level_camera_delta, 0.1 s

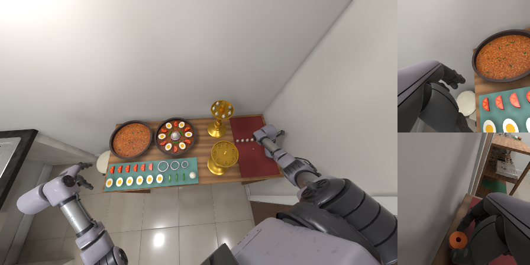R 523 902 258, 40 92 7, 8 4 -100, 16, tips 15 24 125, 22 66 126, 5 43 75, -11 40 67, -27 38 59. L -538 681 82, 7 100 -4, 47 -7 -88, 96, tips 15 12 123, 26 -105 124, 5 -106 125, -16 -106 122, -40 -102 103. Base. Camera 1744, 0 90 43, 100 0 0

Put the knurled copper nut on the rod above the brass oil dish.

R500501500500500500484t500505498i500494498m500500499r500500500l500500500 L500500500t500500500
